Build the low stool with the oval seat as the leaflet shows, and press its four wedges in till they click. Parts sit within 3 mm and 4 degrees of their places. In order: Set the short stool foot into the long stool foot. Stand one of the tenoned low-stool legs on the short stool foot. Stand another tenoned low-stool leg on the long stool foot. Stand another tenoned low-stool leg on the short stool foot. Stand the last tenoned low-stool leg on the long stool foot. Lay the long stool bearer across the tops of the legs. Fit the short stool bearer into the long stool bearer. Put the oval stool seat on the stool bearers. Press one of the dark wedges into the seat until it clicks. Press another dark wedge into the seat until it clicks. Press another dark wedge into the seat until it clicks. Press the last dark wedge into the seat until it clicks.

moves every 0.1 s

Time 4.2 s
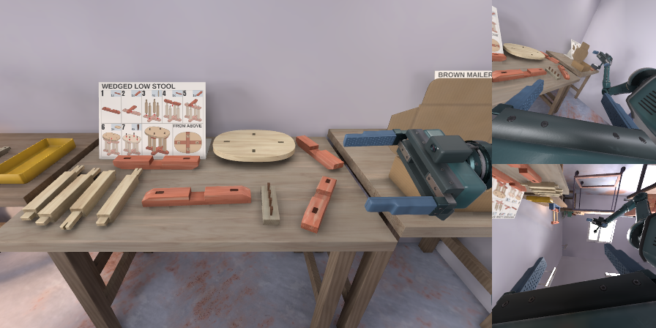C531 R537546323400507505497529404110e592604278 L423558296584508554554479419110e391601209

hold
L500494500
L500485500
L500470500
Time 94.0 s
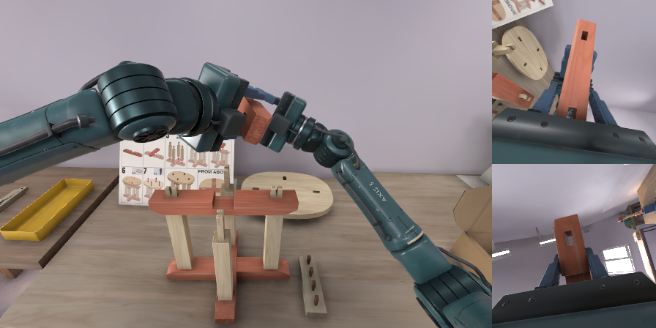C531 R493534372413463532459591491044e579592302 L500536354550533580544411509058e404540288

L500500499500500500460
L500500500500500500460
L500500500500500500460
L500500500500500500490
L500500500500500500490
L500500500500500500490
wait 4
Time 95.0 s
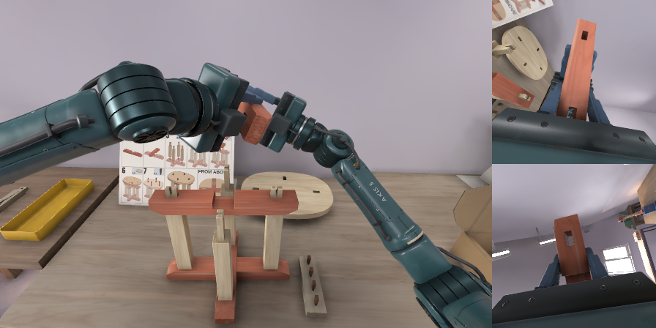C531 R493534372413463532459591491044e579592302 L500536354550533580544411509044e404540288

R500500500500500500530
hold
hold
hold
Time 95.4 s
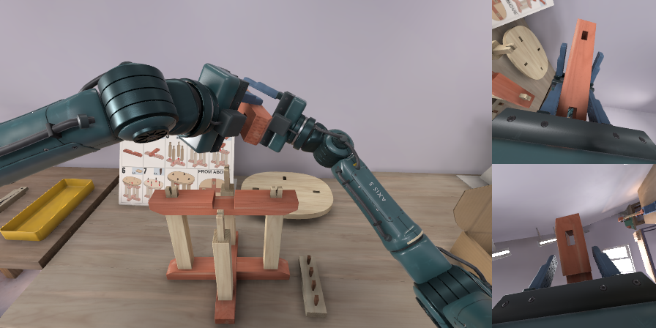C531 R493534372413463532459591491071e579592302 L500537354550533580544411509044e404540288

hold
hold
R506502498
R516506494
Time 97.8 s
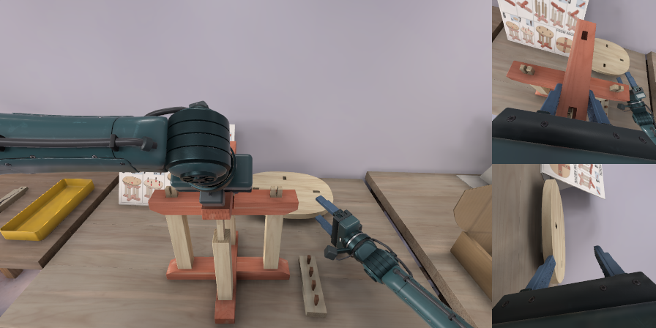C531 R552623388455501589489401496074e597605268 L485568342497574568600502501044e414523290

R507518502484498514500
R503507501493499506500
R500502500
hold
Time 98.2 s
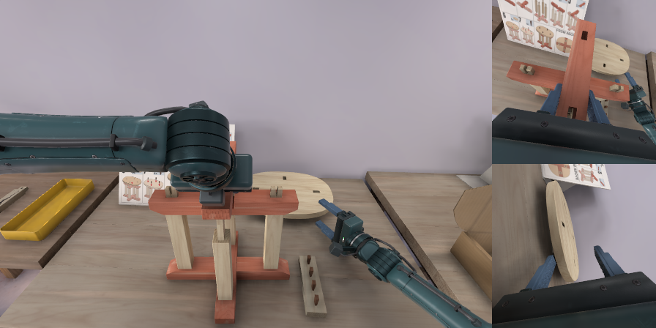C531 R554626388454506588498400506074e601600271 L485568342497574568600502501044e414523290

hold
R496504505 L500503500
R493509512 L500506500501500501500
R491510519 L500510501500500502500
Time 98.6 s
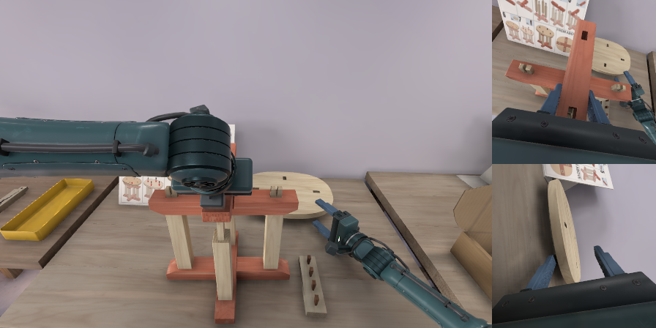C531 R552629392453506588497400506074e599601274 L485570343497573568600503501044e414523290

R489507523 L500512501
R488504524 L499513501500500501500
R488502522 L499512501500500502500
R490501519 L500509501
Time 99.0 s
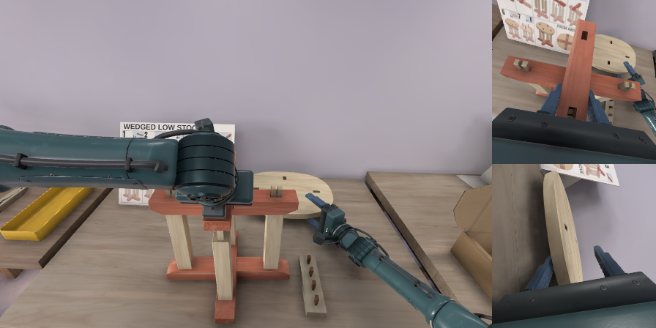C531 R547630402453506588497400505074e591601284 L485575343495574567600506501044e415526291

R493501514 L500506500
R495500508 L501505499499500500500
L501503500
L501502501499500499500
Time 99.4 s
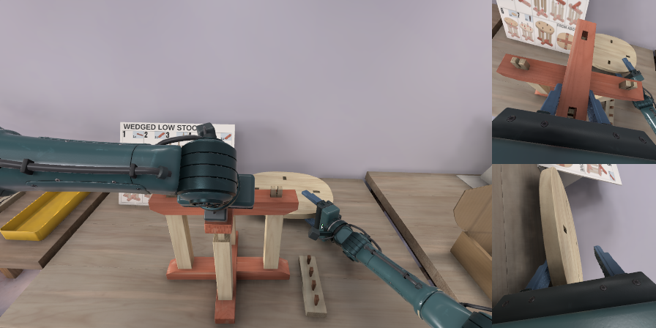C531 R545630405453506588497400506074e587600288 L485576343495574567600506501044e415527291

L499503500499500498500
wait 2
L500499500
hold
L500500500
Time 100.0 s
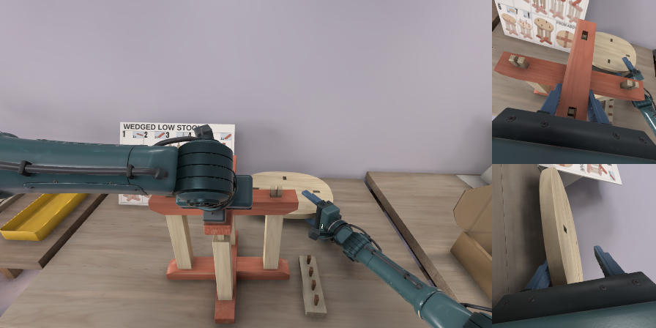C531 R545630405453506588497400506074e588600288 L485577343496575567600504501044e414527291

L500504500
L500509499500500500500
L500509499
L500506500
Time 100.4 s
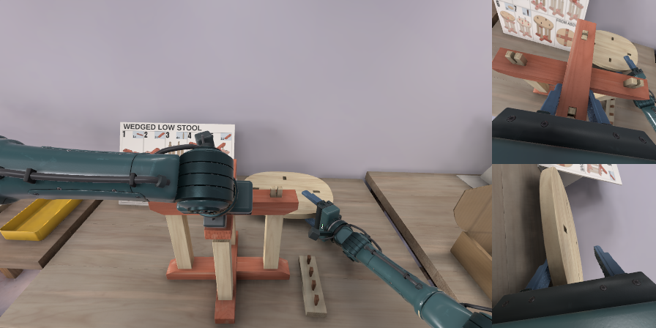C531 R545630405453506588497400506074e588600288 L485580343496575566600504501044e415529292

L500503499
L500501498
L500500498
L500499498
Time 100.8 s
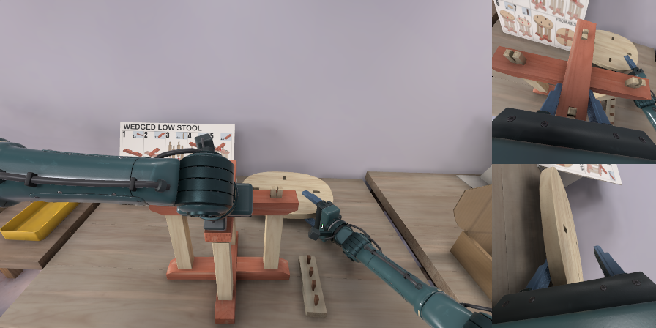C531 R545630405453506588497400506074e588600288 L485581343496574567600504501044e414529292

R500500500
L500499499
L500501500
L500503500500500500500
hold
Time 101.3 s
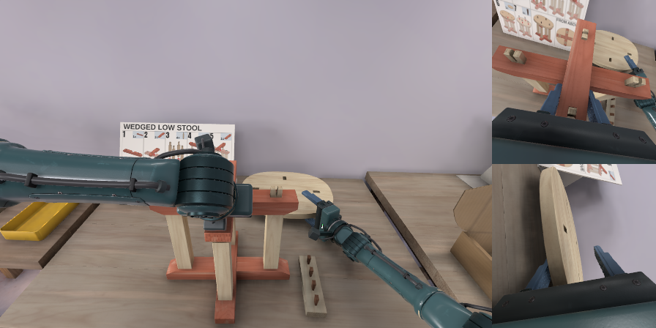C531 R545630405453506588497400506074e588600288 L485581343496574567600504501044e414530292

hold
hold
L500504500
L500507500501500500500
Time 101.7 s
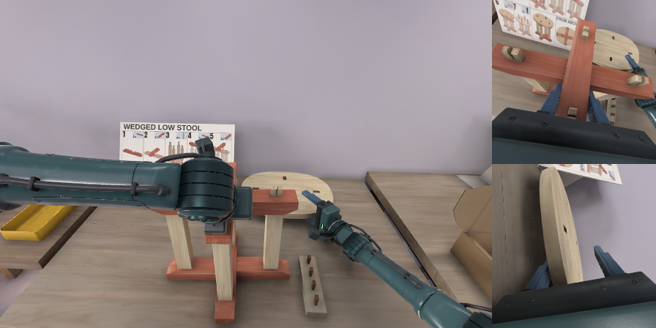C531 R545630405453506588497400506074e588600288 L485583343496574567600504501044e415530292

L500510500
L500509500
L500505500
L500503499
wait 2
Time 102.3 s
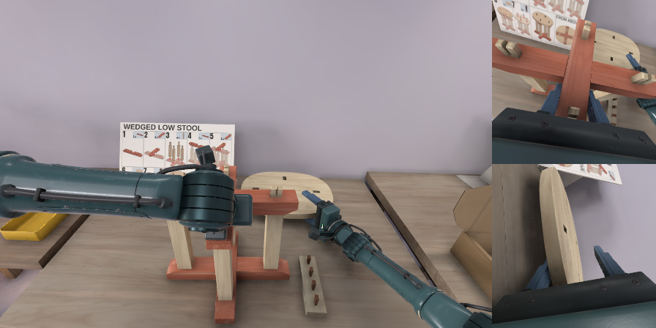C531 R545630405453506588497400506074e588600288 L485585343497573568600503501044e415532292

R500500501500500500460 L500503500500500500516
R500500501500500500460
R500500500500500500460
R500500500500500500460
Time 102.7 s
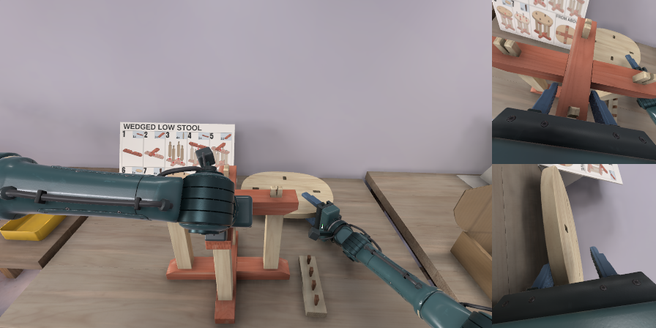C531 R545631405453506588497400506055e587600288 L485586343497573568600503501060e415532292

R500498500500500500460
R500498500500500500460
R500499500500500500462
hold
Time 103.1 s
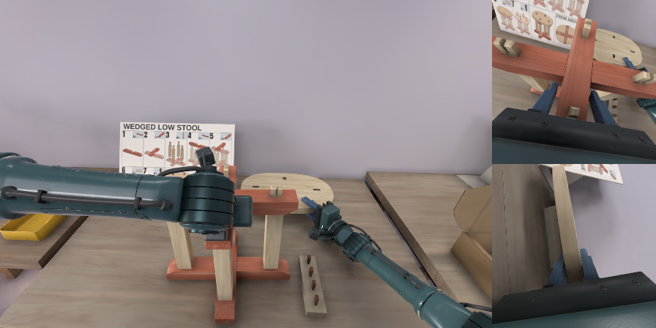C531 R545631405454507588497400507023e587600288 L485586343497573568600503501060e415532292

hold
hold
R499491500 L500496495
R499484500 L500488489
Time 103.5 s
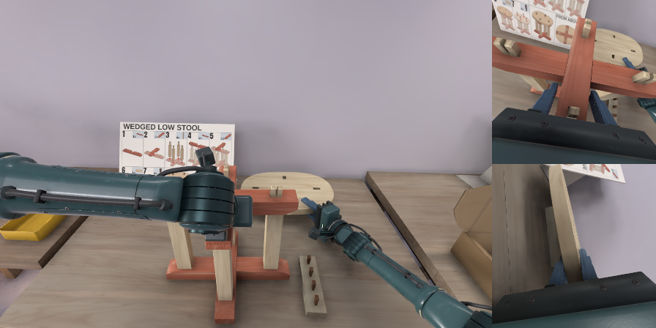C531 R545631405454509588496400508022e588600288 L485586342497573568600503501060e415532292

R499471499 L499477480
R499456497 L498465472e493475492
R497446494507499503500 L490457476500502498500
R495442492 L478454492501504495500
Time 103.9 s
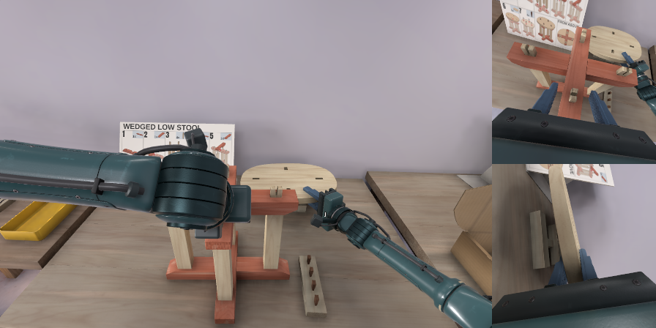C531 R545617403454510588495400509022e596595286 L484572333499573568600502500060e410523288

R494442491505498503500 L465456505502503493500
R494442491 L456462511503502494500
R492442490 L450468511504501497500
R489443491e509488501 L445474509505499499500
